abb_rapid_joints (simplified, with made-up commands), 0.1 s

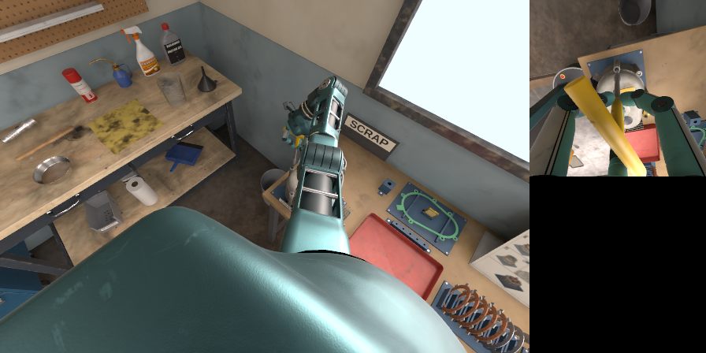R joints -30 59 38 39 -105 81, 524 338 270, 0 0 -100, 73 -68 1, 7, tips 0 -13 150, 10 6 149, -10 6 149. Torso joints 841. Base. Camera 78 49 900, 36 37 -86, 72 -69 0
MoveAbsJ [-30.4,58.7,37.6,39.4,-105.5,81.1], v10, fine, tool0;
g_MoveTo 7.2;
Set_thumb [0.0,-13.0,149.9];
Set_index [9.8,5.7,149.5];
Set_middle [-9.8,5.7,149.4];
Set_torso [840.6];
Set_base [0.0,0.0,0.0];

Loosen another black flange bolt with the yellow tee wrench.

MoveAbsJ [-30.4,59.0,40.6,40.0,-108.0,83.4], v150, fine, tool0;
g_MoveTo 27.6;
Set_thumb [0.0,13.9,130.9];
Set_index [-22.6,-13.0,119.9];
Set_middle [22.4,-12.9,119.8];
